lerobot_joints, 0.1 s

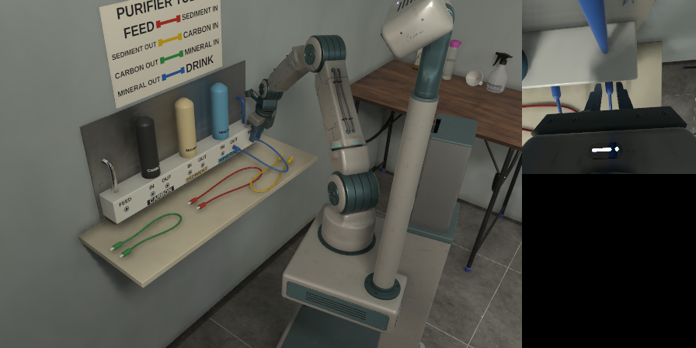R joints 48 34 10 100 5 30 -31, 522 -362 68, 31 -8 -95, -24 -97 0, 26. Torso joints 429. Base. Camera -137 1039 928, 34 -76 -55, -91 -42 1
{"j1.pos": 48.4, "j2.pos": 34.2, "j3.pos": 9.7, "j4.pos": 99.8, "j5.pos": 5.3, "j6.pos": 29.8, "j7.pos": -31.2, "grip.pos": 24, "t1.pos": 428.6, "forward.pos": 0.0, "left.pos": 0.0, "turn_left.pos": 0.0}

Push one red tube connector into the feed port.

{"j1.pos": 49.0, "j2.pos": 31.9, "j3.pos": 10.4, "j4.pos": 100.8, "j5.pos": 5.4, "j6.pos": 31.2, "j7.pos": -32.0, "grip.pos": 24, "t1.pos": 428.6, "forward.pos": 0.1, "left.pos": 0.0, "turn_left.pos": 0.0}
